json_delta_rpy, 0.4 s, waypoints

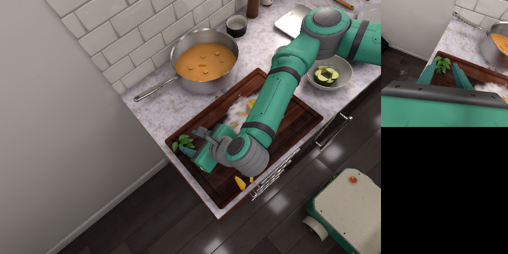R 550 553 88, 69 17 -70, 25 -97 0, 54. Camera 262 646 784, 42 -16 -89, -62 -77 -15

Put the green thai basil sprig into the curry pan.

{"arm": {"position": {"x": -4.9, "y": 5.5, "z": -11.1}, "rotation": {"roll": -0.1, "pitch": 0.1, "yaw": -0.3}}}
